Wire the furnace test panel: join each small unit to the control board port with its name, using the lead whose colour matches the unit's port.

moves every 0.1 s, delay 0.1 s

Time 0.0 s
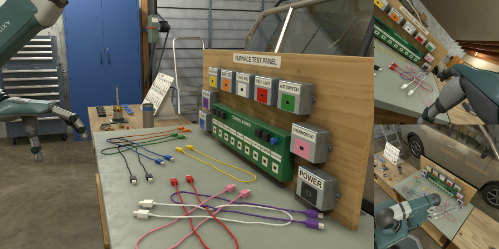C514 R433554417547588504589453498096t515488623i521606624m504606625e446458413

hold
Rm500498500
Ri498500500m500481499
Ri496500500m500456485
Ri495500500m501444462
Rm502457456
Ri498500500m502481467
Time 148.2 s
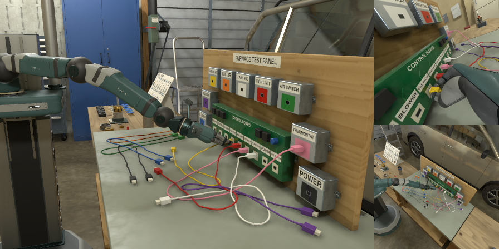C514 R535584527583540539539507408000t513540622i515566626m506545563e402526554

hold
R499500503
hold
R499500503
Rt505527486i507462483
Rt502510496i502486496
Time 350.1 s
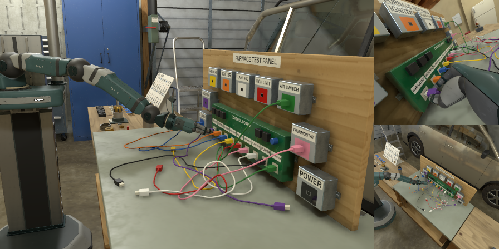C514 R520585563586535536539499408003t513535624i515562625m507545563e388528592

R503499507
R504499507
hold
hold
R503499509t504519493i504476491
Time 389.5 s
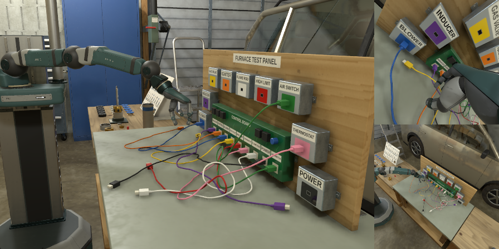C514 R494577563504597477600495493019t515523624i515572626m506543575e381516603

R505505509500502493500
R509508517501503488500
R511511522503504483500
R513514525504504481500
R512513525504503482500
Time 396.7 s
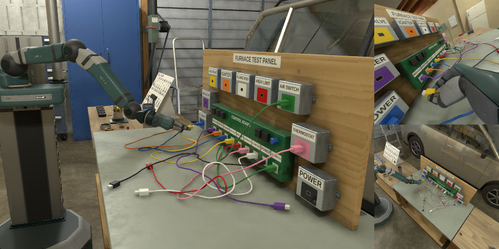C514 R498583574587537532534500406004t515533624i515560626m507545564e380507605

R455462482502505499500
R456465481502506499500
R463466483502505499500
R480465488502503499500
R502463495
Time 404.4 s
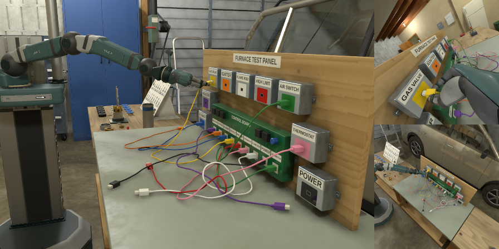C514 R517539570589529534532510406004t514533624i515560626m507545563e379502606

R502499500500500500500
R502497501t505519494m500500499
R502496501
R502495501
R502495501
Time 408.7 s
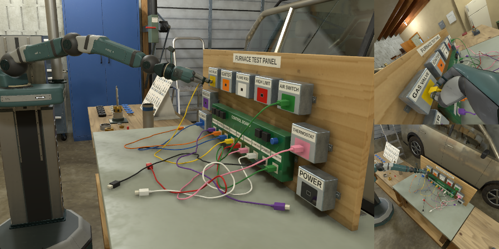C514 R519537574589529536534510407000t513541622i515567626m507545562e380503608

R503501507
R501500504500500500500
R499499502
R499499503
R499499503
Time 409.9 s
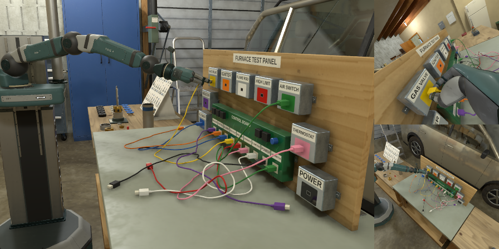C514 R519537573589530535534510406004t515536623i516565626m507544568e379501607

R484484502t501487502
R478480501500501500500t500491501i499504499m500499504
R478482501t500497500i499502499m500500502
R482487501
R489493502i500500501
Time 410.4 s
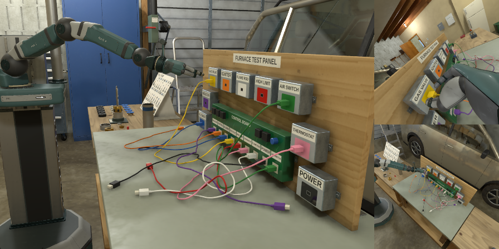C514 R509528574589529534533510406019t515523624i515571625m506543574e372485609

hold
Ri500499500
hold
hold
hold
R492500497500501500500
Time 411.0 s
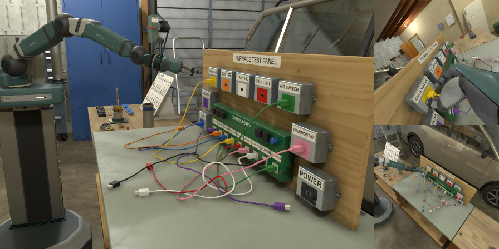C514 R508528574589530534533510406018t515524624i515570625m506543574e372483609

R482500494
R467501492500502500500
R457505493500503500500
R454515500499502502500
R456526510497500503500
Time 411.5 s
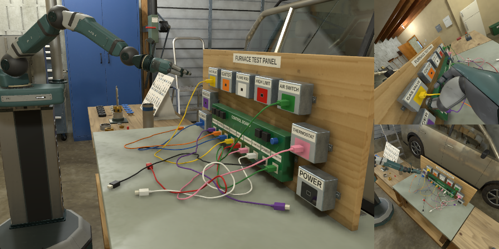C514 R494529571590530531529510405018t515524624i515570625m506543574e363471609

R462536522496497504500
R467543531495495505500
R469547536495494506500
R470548537496494506500
R470548537496494505500
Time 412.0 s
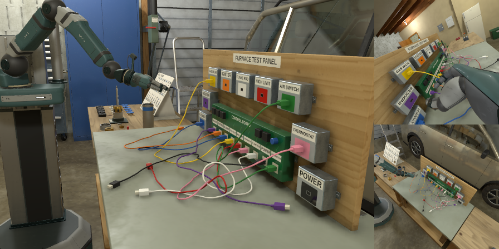C514 R474550584585539534535505406018t515524624i515570625m506543574e361468612

R471548537495493505500
R474547536495493505500
R479544535496493504500
R495540533497493503500
R513534529497493503500
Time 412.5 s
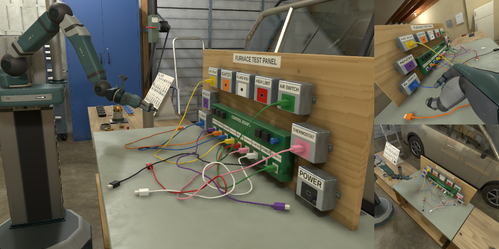C514 R461573601578548539544501410018t515524624i515570625m506543574e366472615

R531527524498494502500
R540519519499495501500
R534512513500497500500
R522507507
R511503503
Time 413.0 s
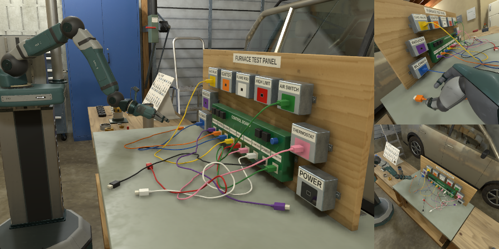C514 R476587613573551546553500415018t515524624i515570625m506543574e376487620

R505500501500500500500
R502499500
hold
hold
R500500500
hold
R500500500
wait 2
R504502502500500500500
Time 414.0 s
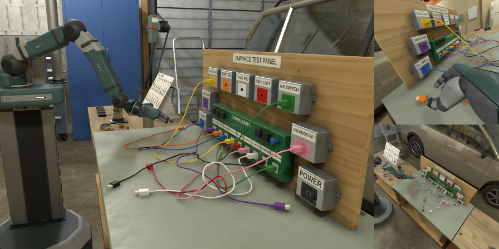C514 R478587614572551546554500416018t515524624i515570625m506543574e377488620

R509505504500499500500
R516509508500498500500
R521511510500498500500
R520513510500498500500
R516513509
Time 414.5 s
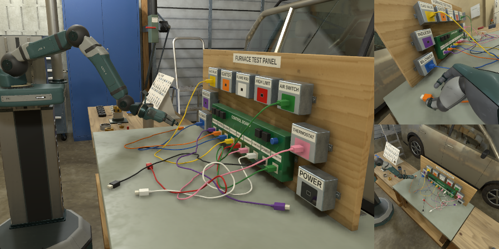C514 R486592618571551548556500417018t515524624i515570625m506543574e380496622

R510513505500499500500
R505511502
R501508500
R500505500
hold
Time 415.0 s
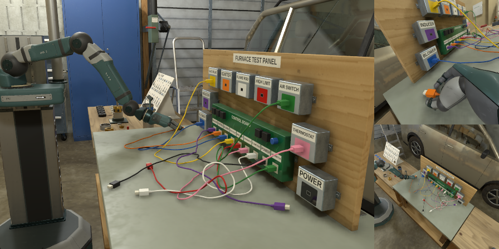C514 R489597619570551549557500418018t515524624i515570625m506543574e382502622

hold
Rt499505500i500496500
hold
Ri500496500
Rt499505500i500496500
Rt499505500i500496500
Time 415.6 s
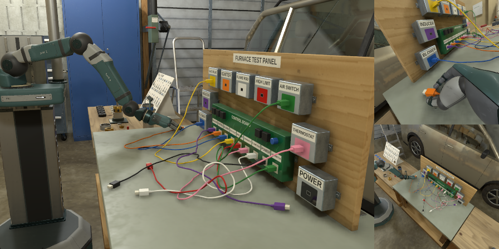C514 R489597619570551549557500418012t516528625i515566625m506543574e382502622

Ri500495500
Rt499505500i500495500
Rt499505500i500495500
Rt499504499i500497499
Rt500510496i501490496m500500498
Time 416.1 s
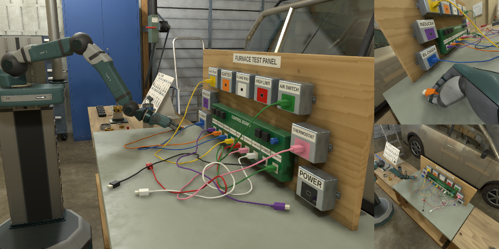C514 R489597619570551549557500418005t516532625i515562626m506543574e382502622

Rt500513495i502488495m500500497
Rt500508497i501493498
Rm500500497
Rm500500497
Rm500500497
hold
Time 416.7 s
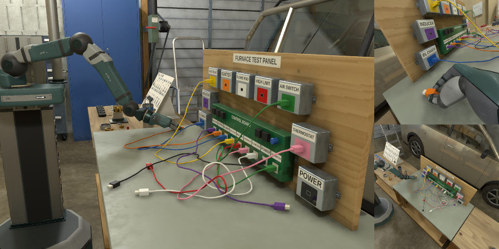C514 R489597619570551549557500418005t516533624i515561625m506544569e382502622

Rm500500497
hold
R500498500
R499496499m500500497
R494490498
R488483496
R478470493500501500500m500501498
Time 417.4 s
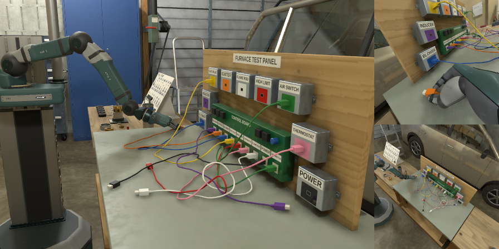C514 R488595619571551549557500418005t516533624i515562625m506544564e381498622

R470459491500502500500
R463449489500503500500i501492497
R461445488500503500500t501510498i502490497
R465444485500504500500t501512497i502488496
R472445482500504500500t501514496i502487496
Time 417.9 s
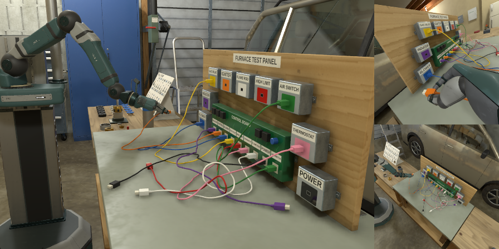C514 R471571613573551545553499415005t516533624i516561625m506545563e366471620

R485446475501505500500t501515495i502485495
R498446467501506499500t502517494i503483494
R510447461501507498500t501514495i502486495
R516448459501507498500t501508497i502491497
R517451459501507499500t501506498i501493498
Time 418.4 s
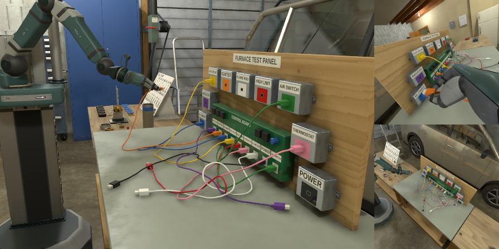C514 R468543596578549538544500410004t516534624i515561625m506545563e351458618

R514456462501506499500
R510467471501504499500
R507478480501503499500
R504489490
hold
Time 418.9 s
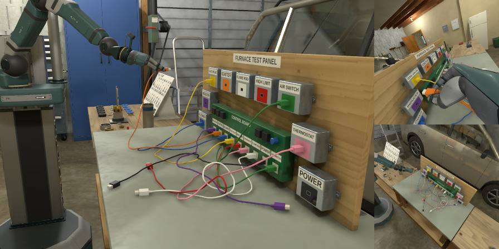C514 R475525582582547533536501407005t516533624i516561625m506545563e349456615

hold
hold
hold
B501500500
B509500500
B524500501
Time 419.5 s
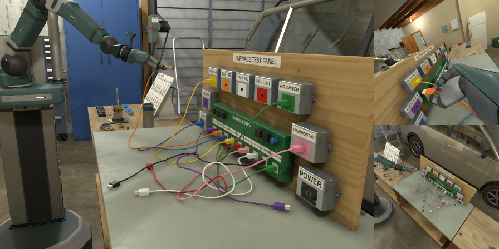C514 R475525581582547532536501407005t516533624i516561625m506545563e349456615

R500501497500500500500 B540500501
B550500501
B554500501
B550500501
B540500501
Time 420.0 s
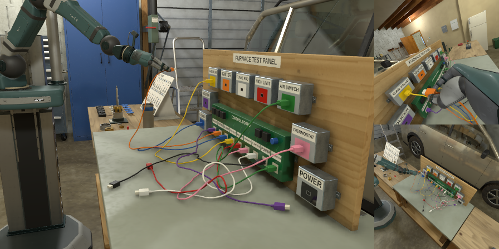C514 R481525562582547533536501407005t516533624i516561625m506545563e355456596

B525500501
hold
hold
hold
hold
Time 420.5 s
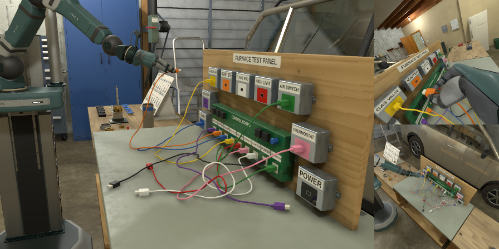C514 R485525552582547533537501407005t516533624i516561625m506545563e359456585

hold
hold
hold
hold
R505504493500501500500
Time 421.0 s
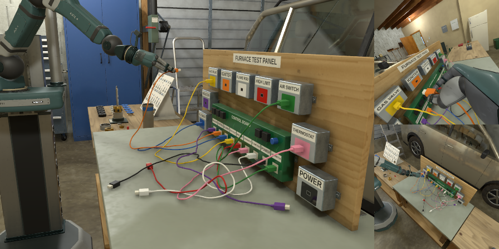C514 R485525552582547533537501407005t516533624i516561625m506545563e359456585

R512508486501502499500
R523514476501503498500
R533519469501504497500
R540519472501503497500t501508498i501492498
R544516479501501498500t501510497i501490497
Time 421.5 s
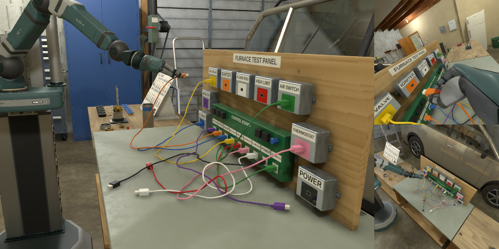C514 R496531542584544530533502406005t516533624i516561625m506545563e371469579

R542511490t502512497i502488496
R538508499500499499500t501514496i502486495
R531505502500498499500t502515495i503485494
R525504502t502517494i503483494
R516503501i503484494
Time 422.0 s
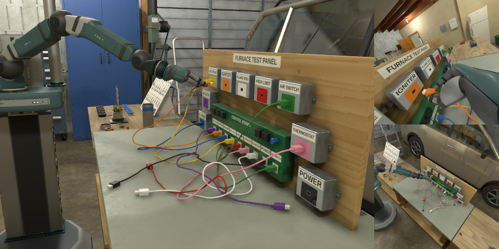C514 R515536539584543532534502406005t516533624i516561625m506545563e381484576

R509502501t500511497i501489497
R504500501t500506498i500493498
R503500500
hold
R501500500500500500500i501493498
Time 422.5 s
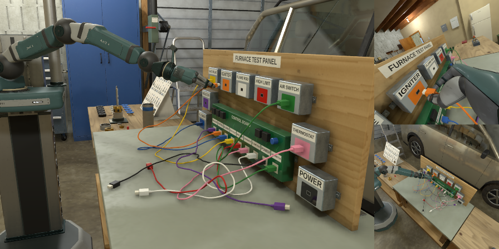C514 R520537539584543533535502406005t516533624i515561625m506545563e385491576

hold
hold
hold
R503501500499500499500
R506502501499499498500
R509503503499499498500
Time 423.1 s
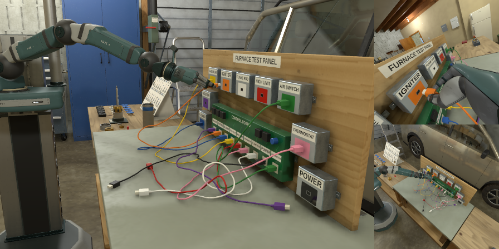C514 R521537539584543533535501406005t516533624i515561625m506545563e385492576

R510501503499499498500
R507501502
R505500501499500499500
R503500501
R503499501
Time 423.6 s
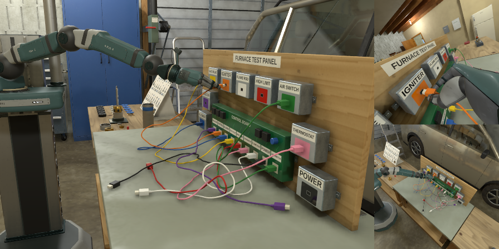C514 R525538541585541533537499407005t516533624i515561625m506545563e388498576

R504499501500500500500
R503500501
R502500501
Rt501508498i501492497
Rt501510498i501490497
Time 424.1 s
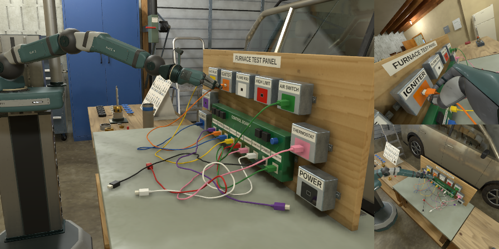C514 R526538541585541533537499407005t516533624i515561625m506545563e388500576

Rt502512497i502488496
Rt502514496i502487496
Rt502516495i502485495
R501500500500500500500t502517494i503484494
hold
